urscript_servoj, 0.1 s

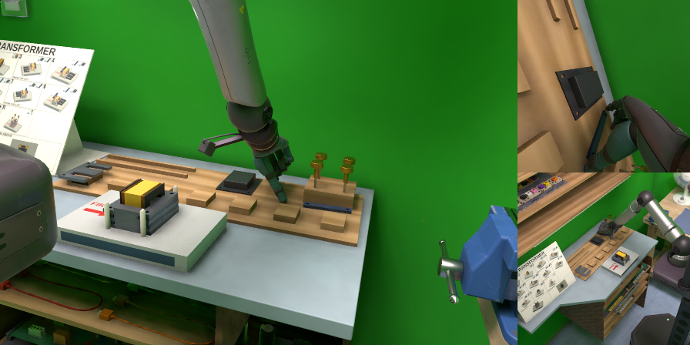R joints 15 66 6 78 -2 -10 -46, 715 -127 21, 20 -41 -89, 91 41 1, 72, tips 15 -12 123, 15 105 124, 6 44 74, -10 40 66, -21 39 59. Torso joints 821. Base. Camera -103 -341 361, 89 29 -34, 33 -94 6
servoj([0.2568, 1.1603, 0.0997, 1.3679, -0.0276, -0.1748, -0.8062])
rq_move(65)
set_thumb([0.015, -0.012, 0.123])
set_index([0.015, 0.105, 0.124])
set_middle([0.006, 0.044, 0.074])
set_ring([-0.010, 0.040, 0.066])
set_little([-0.021, 0.039, 0.059])
set_torso([0.821])
set_base([0.000, 0.000, 0.0000])

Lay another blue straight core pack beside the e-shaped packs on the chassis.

servoj([0.2534, 1.1291, 0.0971, 1.3831, -0.0239, -0.1595, -0.8036])
rq_move(78)
set_thumb([0.015, -0.006, 0.124])
set_index([0.015, 0.099, 0.125])
set_base([0.000, 0.000, -0.0001])
